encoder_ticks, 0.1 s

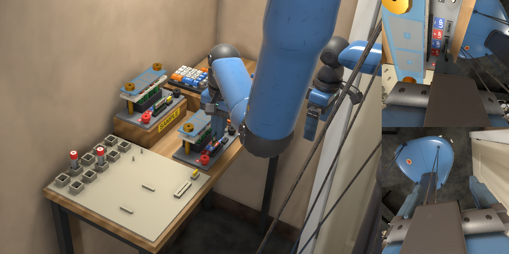R joints 1 -47 129 0 -82 -1, 151 -216 98, 0 0 -100, 0 -100 0, 94. L joints -44 5 88 0 -93 -42, 360 -53 76, 0 0 -100, -100 -7 0, 4. Torso joints 833. Base. Camera -169 864 876, 45 -67 -60, -82 -58 3
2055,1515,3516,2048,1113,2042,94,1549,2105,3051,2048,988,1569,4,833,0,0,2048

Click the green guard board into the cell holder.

2055,1515,3516,2048,1113,2042,94,1549,2106,3042,2048,996,1569,0,833,0,0,2048
